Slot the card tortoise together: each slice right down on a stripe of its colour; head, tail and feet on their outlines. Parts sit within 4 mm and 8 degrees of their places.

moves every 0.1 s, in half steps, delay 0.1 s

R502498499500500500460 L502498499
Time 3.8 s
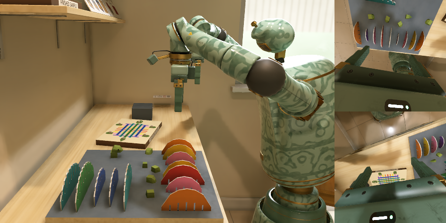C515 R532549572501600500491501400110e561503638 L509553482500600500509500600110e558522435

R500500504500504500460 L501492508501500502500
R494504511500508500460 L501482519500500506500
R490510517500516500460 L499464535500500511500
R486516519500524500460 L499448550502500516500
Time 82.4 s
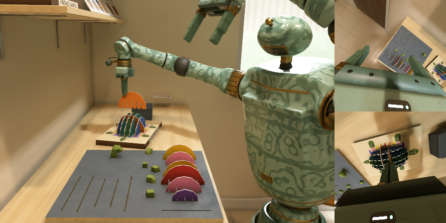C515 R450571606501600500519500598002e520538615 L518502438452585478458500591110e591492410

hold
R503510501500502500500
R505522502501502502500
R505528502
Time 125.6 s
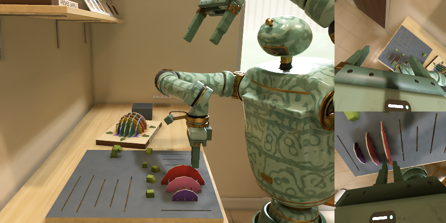C515 R523599471501600500497500600016e500543540 L518502438452585477458500591110e591492410

R501514502
hold
hold
hold
R500498500500500500484
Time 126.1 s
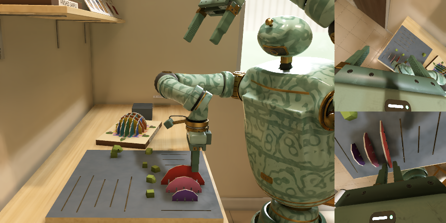C515 R523601471501600500497500600016e499545540 L518502437452585477458500591110e591492410

hold
hold
hold
R502490499
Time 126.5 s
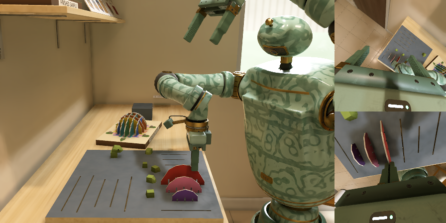C515 R523601471501600500498500600002e499545540 L518502437452585477458500591110e591492410

R500474500
R494460517
R482454546500502500500
R471460572500504500500
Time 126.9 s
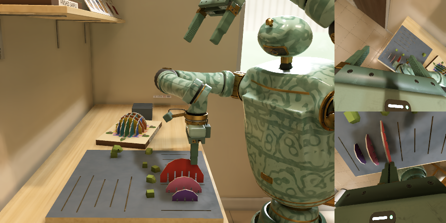C515 R522595473500600500498500600002e499542542 L518502437452585478458500591110e591492410

R464470588500504500500
R461478597502504499500
R460480600502504499500
R460482600502506499500
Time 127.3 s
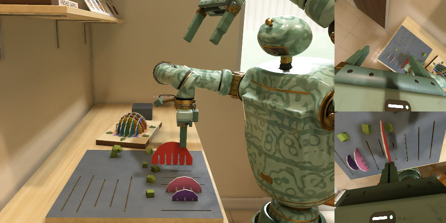C515 R513589492501600500501500600002e497538561 L518502437452585478458500591110e591492410

R458482601502506499500
R458482601502504499500
R460482598503504501500
R460480598503506501500
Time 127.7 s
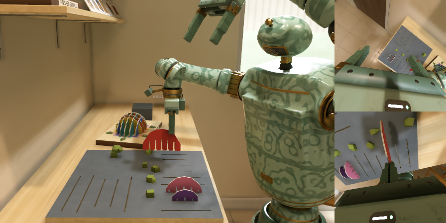C515 R504585514501600500505500600002e501536584 L518502438452585478458500591110e591492410

R460480598
R458482599500504500500
R458482599500506500500
R458482601502506499500
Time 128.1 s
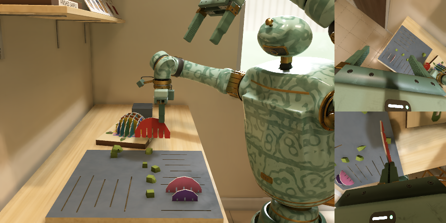C515 R494581535501600499508500600002e511536603 L518502438452585478458500591110e591492410

R458480599503504501500
R458482599503504501500
R458482599502506499500
R458482599
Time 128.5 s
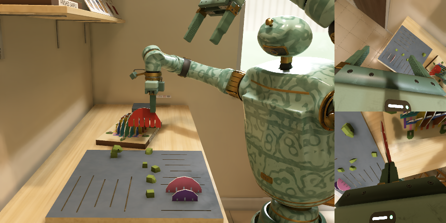C515 R485577556501600500512500599002e521538616 L518502438452585478458500591110e591492410

R458482599503504501500
R458482599503506501500
R458482599503506501500
R459482596
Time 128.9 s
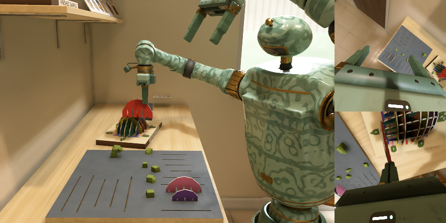C515 R476573578501600500516500599002e527541622 L518502438452585478458500591110e591492410

R459486592502504499500
R468496575
R478510552501502502500
R488514529
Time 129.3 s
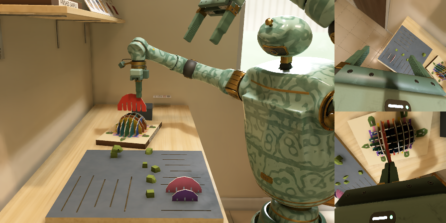C515 R468571595502600500518500598002e529541624 L518502438452585478458500591110e591492410

hold
hold
hold
R505510502503502501500
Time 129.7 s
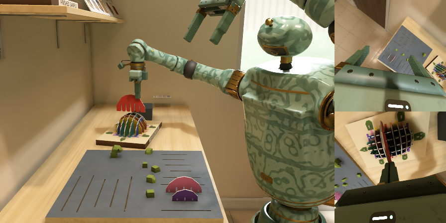C515 R467573597501600500518500598002e530542624 L518502438452585477458500591110e591492410

R508520503503502503500
R506528504
R503534501
R500538500
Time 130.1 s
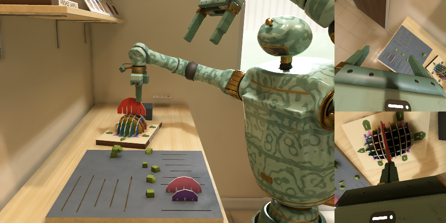C515 R468578598500600502519498598002e532544626 L518502438452585477458500591110e591492410

R501536502
R503536501
R503536501
R501536502
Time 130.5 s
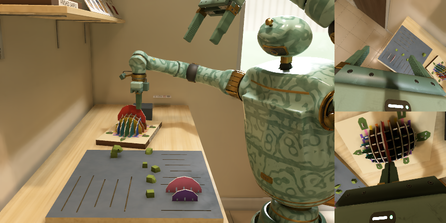C515 R468587598500600502519498598002e533546627 L518502438452585477458500591110e591492410

R501536502
R501534502
R500528500
R503516501
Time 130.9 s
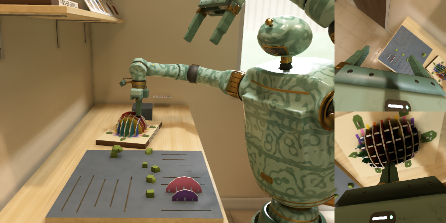C515 R468594598500600502519499598002e534547627 L518502438452585477458500591110e591492410

hold
hold
hold
R500498500
R500498500500502500510
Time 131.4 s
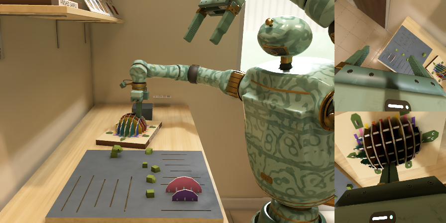C515 R468596598500600502519499598002e535548628 L518502437452585477458500591110e591492410

R500498500500500500507
hold
hold
R502496499
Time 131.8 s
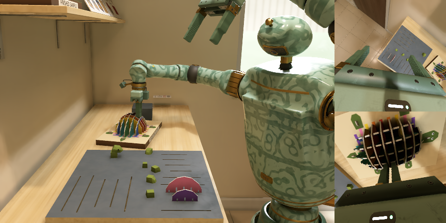C515 R468596598500600502519499598008e534548628 L518502438452585477458500591110e591492410

R502482499
R504468494
R514468466
R526478436500498500500
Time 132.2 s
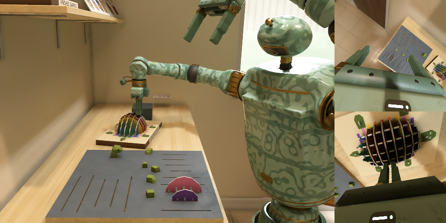C515 R468591597499600501519499598008e534547627 L518502438452585477458500591110e591492410

R533490416
R538500407500496500500
R539504403
R538506401499496498500
